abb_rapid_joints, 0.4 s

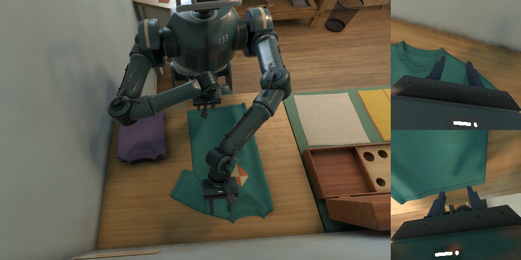R joints 87 20 -81 122 -78 96 -75, 266 -21 862, -18 0 -98, -2 -100 0, 51. L joints 101 -4 -114 50 82 -57 61, 684 -24 864, 59 -1 -81, -2 -100 -1, 48. Torso joints 259. Base. Camera 711 -88 1566, -43 1 -90, 11 99 -4
T_ROB_R: MoveAbsJ [87.4,19.6,-81.2,122.4,-77.9,95.7,-75.1], vmax, fine, tool0;
T_ROB_R: g_MoveTo 50.6;
T_ROB_L: MoveAbsJ [100.5,-4.0,-113.9,50.0,82.4,-57.2,60.7], vmax, fine, tool0;
T_ROB_L: g_MoveTo 48.5;
Set_torso [259.3];
Set_base [0.0,0.0,0.0];

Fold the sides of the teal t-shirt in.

T_ROB_R: MoveAbsJ [84.9,20.3,-83.8,123.0,-81.8,94.1,-75.9], vmax, fine, tool0;
T_ROB_L: MoveAbsJ [98.9,-4.8,-116.6,49.4,82.2,-54.7,62.2], vmax, fine, tool0;
Set_base [-0.2,0.0,0.0];
